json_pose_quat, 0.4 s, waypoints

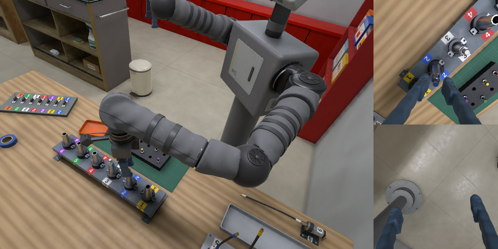R 351 -531 354, 0 0 -100, 0 -100 0, 124. L 618 213 167, 1 0 -100, -28 -96 0, 24. Camera 629 611 762, -32 -63 -71, -93 35 10
{"right": {"position": [0.351, -0.531, 0.354], "rotation": [0.001, 1.000, 0.000, 0.000], "gripper": 0.124}, "left": {"position": [0.618, 0.213, 0.167], "rotation": [0.001, -0.990, 0.141, -0.003], "gripper": 0.024}}

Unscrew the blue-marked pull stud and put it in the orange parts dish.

{"right": {"position": [0.352, -0.531, 0.354]}, "left": {"position": [0.618, 0.213, 0.163], "rotation": [0.001, -0.932, 0.361, -0.002]}}
